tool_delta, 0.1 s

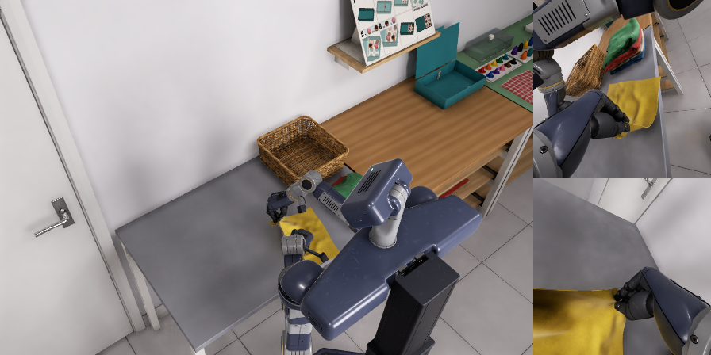R 33 1508 1204, -3 100 0, -100 -3 6, 0, tips 15 40 124, 23 50 126, 4 48 125, -13 47 121, -28 49 109. L 126 1501 1046, -8 99 10, -42 6 -90, 0, tips 15 -40 126, 20 -53 126, 3 -50 127, -12 -47 122, -28 -49 109. Base. Camera 2389, 0 73 69, 100 0 0

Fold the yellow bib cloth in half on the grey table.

R492508487t503519493i497488495m501495498r500500500l500500500 L493494491499501498500t503475491i499514495m501508496r500500500l500499500 B500500500
